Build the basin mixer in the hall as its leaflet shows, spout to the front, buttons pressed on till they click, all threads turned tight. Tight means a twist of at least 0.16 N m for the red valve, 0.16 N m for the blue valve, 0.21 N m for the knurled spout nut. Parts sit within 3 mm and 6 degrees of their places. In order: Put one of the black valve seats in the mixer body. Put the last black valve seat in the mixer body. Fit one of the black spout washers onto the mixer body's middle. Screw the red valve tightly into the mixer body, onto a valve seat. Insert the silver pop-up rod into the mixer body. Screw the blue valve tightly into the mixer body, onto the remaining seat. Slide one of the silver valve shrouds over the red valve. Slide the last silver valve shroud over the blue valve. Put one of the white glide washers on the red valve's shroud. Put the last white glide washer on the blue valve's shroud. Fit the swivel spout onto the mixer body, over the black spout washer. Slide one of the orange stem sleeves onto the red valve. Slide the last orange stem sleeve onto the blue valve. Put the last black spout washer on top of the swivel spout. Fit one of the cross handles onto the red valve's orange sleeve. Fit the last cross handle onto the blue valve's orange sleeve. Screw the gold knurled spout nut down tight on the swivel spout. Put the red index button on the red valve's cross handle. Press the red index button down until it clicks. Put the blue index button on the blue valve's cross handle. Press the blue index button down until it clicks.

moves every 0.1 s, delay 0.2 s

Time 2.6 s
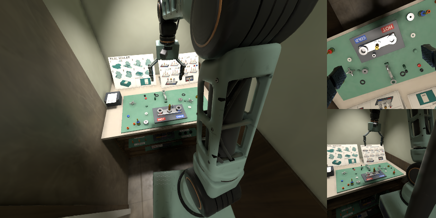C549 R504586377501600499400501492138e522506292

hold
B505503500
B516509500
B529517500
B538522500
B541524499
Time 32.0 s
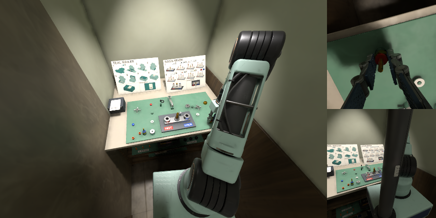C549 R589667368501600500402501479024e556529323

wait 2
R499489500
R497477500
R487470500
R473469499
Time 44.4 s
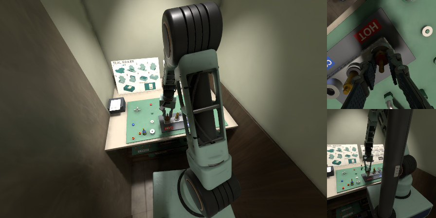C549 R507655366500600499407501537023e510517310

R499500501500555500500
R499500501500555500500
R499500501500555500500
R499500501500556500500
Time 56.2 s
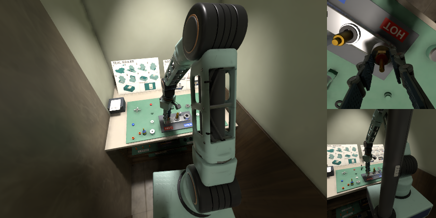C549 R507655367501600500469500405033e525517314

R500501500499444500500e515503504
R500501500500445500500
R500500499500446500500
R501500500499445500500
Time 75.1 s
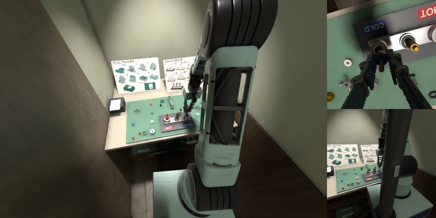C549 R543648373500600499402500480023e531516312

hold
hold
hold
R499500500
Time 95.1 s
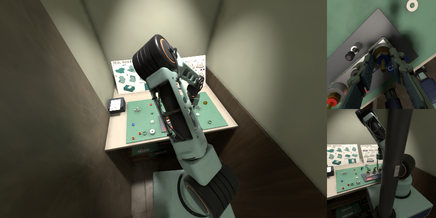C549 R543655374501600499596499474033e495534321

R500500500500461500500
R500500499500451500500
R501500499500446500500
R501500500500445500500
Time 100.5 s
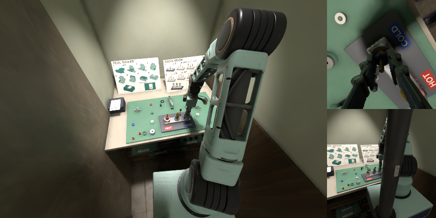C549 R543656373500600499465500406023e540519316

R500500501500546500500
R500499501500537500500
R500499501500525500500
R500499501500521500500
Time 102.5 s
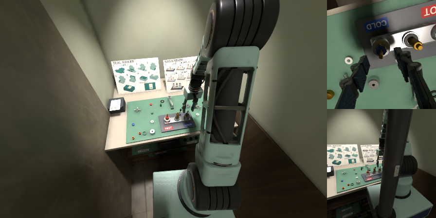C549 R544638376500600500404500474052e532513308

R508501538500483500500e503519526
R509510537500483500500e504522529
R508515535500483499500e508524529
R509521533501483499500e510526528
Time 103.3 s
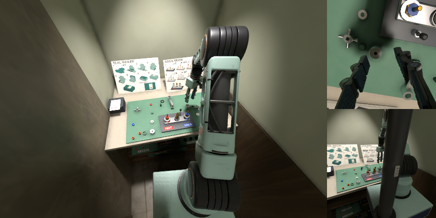C549 R550646403501600498426499433052e538533330

R501521505501496500500
R500510501
hold
R500500500
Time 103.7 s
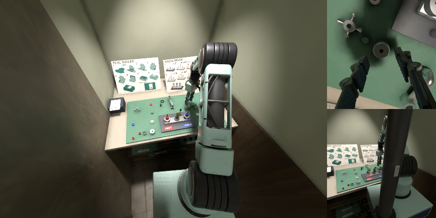C549 R551658407501600499434500425052e540539335

hold
R500501500
R500508500
R499516500
R500522500
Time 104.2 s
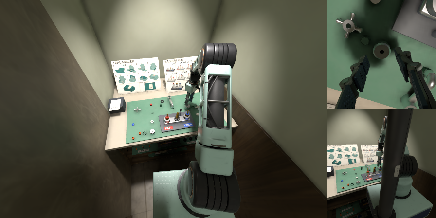C549 R551659407501600499434500425052e540540336

R500524500
R500519500
R500512500
R500505500
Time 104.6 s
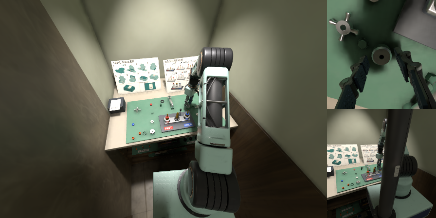C549 R551668407501600499434500425052e540545338

hold
hold
R500500500500499500476
hold
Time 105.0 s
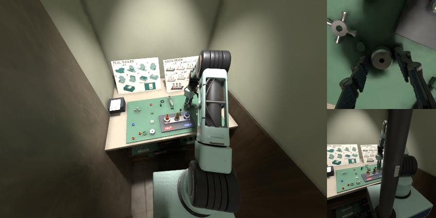C549 R551670407501600499434500425052e541546339

R500500500500500500500
hold
hold
hold
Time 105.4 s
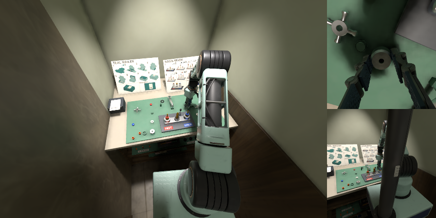C549 R551670407501600499435500424038e541546339

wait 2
R499488499500502500500
R497476497500504500500
R491464492500507500500
R484459485500511500500
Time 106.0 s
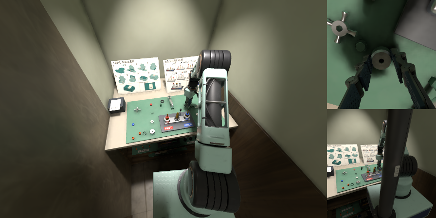C549 R551665407501600500432500426038e540542337

R477459479500513500500
R472464474499514500500
R468471471499515500500
R466475469499515500500
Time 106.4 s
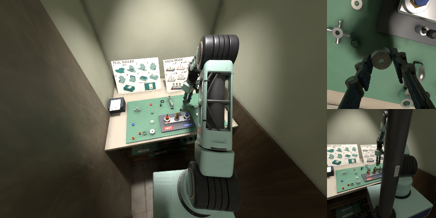C549 R543650400501600500422501438038e533528326

R464480467499515500500
R463483467499515501500
R462487466499514501500
R463491466499513500500
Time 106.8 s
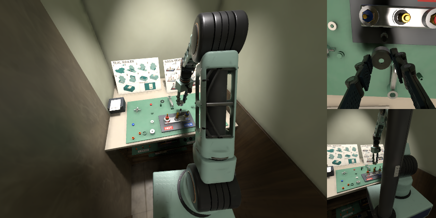C549 R526639384501600500408501460038e525516313

R463497466499512500500
R467502470500510500500
R476507478500507500500
R486510487
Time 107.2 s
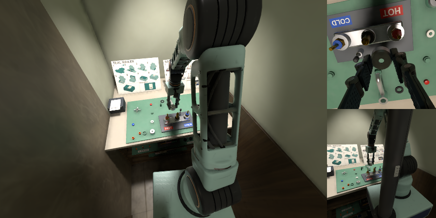C549 R512637371501600500403501475038e519511302

R495508496499501501500
R499503499
hold
hold
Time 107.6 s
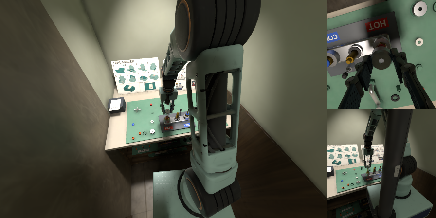C549 R507640366501600500402501480038e517511302

hold
R500502500
R500503500
R500505500
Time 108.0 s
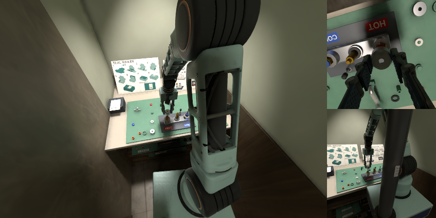C549 R507640366501600500402501480038e517511302

R500505500
R500506500
R500506500
R500506500
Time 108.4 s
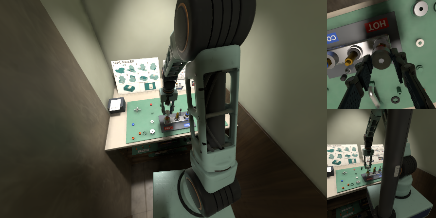C549 R507643366501600500402501480038e517512303

R499505500
R499505500
R500505500
R500505500
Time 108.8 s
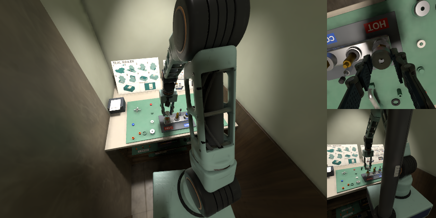C549 R507645366501600500402501480038e516513305

R500504500
R500504500
R500505500
R500505500
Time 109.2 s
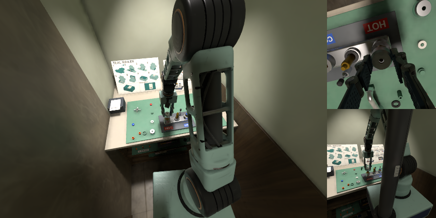C549 R507647366501600500402501480038e516513306

R500505500
R500505500
R501506500
R501506500
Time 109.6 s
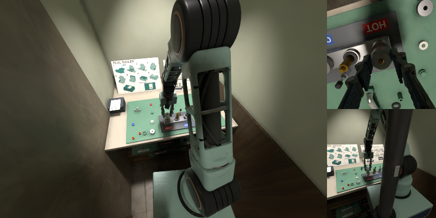C549 R507649366501600500402501480038e516514308

R500505500
R500505500
R500505500
R500506500
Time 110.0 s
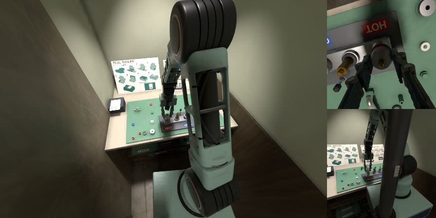C549 R507652366501600500402501480038e515515309

R500506500
R500505500
R500504500
hold
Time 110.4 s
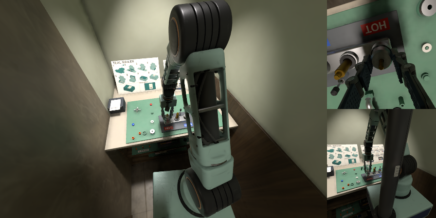C549 R507654366501600500402501480038e515517311

R500501500
hold
hold
R500501500500500500513
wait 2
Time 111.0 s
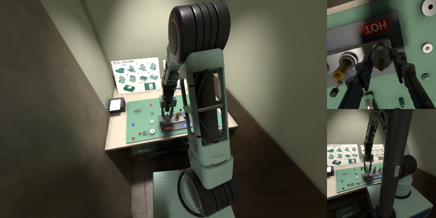C549 R507655366501600500402501480038e515517311

hold
hold
hold
R500495500
R500486500e498494490
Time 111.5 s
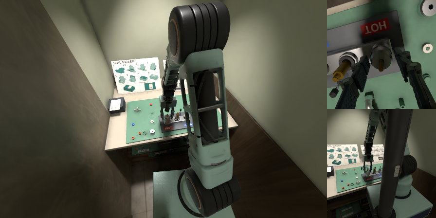C549 R507655366501600500402501480051e515517311

R499475499
R497466497
R493466493
R484476487
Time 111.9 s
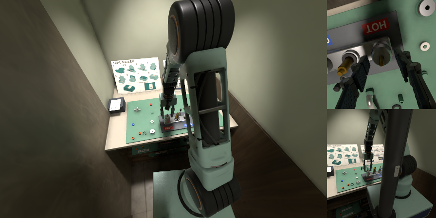C549 R506645366501600500402501480051e516512304

R475490480
R468504475
R466515474
R467524474
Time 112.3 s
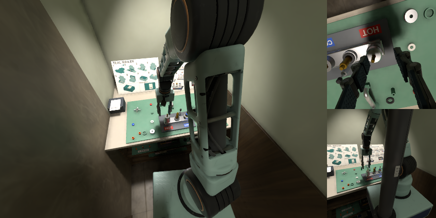C549 R499639360501600500402501480051e514509297

R470528477
R475530481
R482528486
R489523492
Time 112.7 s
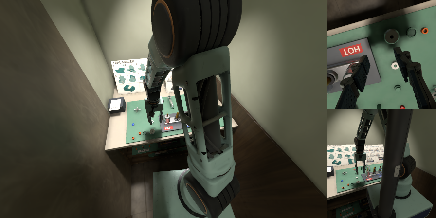C549 R485649349501600500402501480051e506512298

R495515496
hold
hold
hold
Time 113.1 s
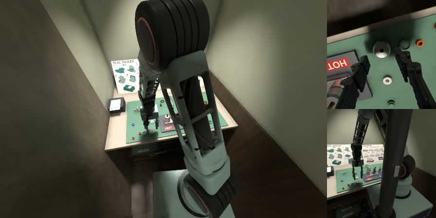C549 R481658346501600500402501480051e502515301

R500500500
R500504500
R500512500
R500519500
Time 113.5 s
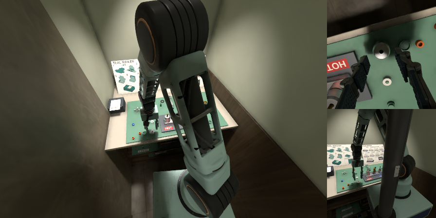C549 R481658346501600500402501480051e502515302

R500523500
R501521500
R501516500
R500509500
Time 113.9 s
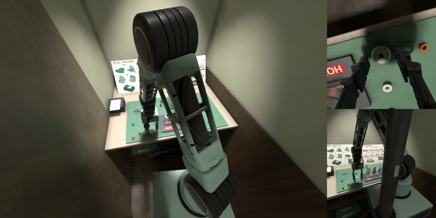C549 R481667345501600500402501480051e499520308

hold
hold
R500500500500500500477
hold
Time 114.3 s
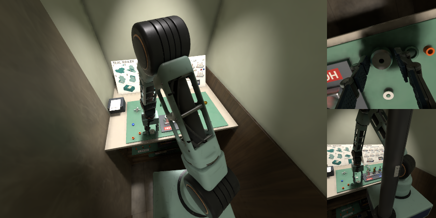C549 R481670346501600500402501480051e498521309

hold
hold
hold
hold
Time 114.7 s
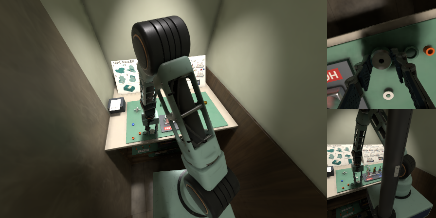C549 R481670346501600500402501480039e498521309

hold
hold
R501489501
R503477502
R511465504
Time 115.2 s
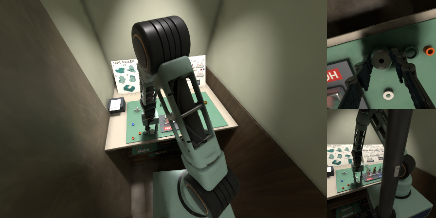C549 R481666346501600500402501480039e499520308

R520460508
R529460512
R534465515
R537471517
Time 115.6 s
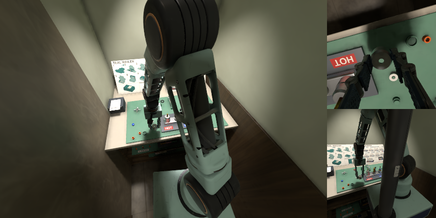C549 R491650350500600500402500480039e509512300

R541474519
R543478519
R544481519
R545485520
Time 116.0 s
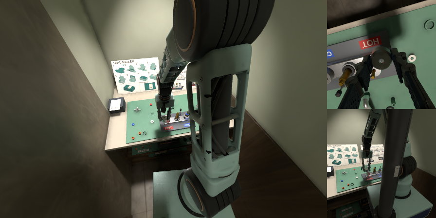C549 R509639358500600499402500480039e518508296

R545488520
R547491521
R546495521
R543502520
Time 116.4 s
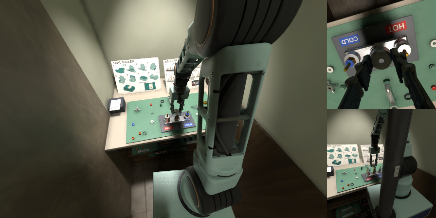C549 R526634366500600499402500480039e525508298

R538508517
R526512511
R514514506
R504509502
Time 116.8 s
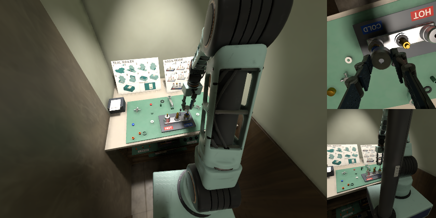C549 R543638373500600499402500480039e530512306

R501503501
hold
hold
R499500500
R499502500
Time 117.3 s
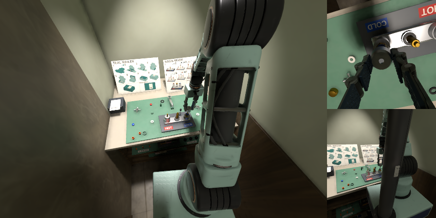C549 R544640374501600499402500480039e530513308

R500503500
R500505500
R500505500
R500505500
R500505500
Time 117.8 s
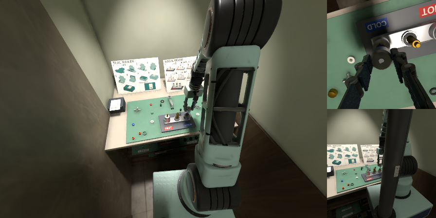C549 R543641373501600499402500480039e530514309

R500506500
R500506500
R500506500
R500505500
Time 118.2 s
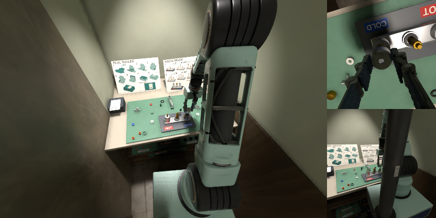C549 R543644374501600499402500480039e530514310

R500505500
R500504500
R500504500
R500504500
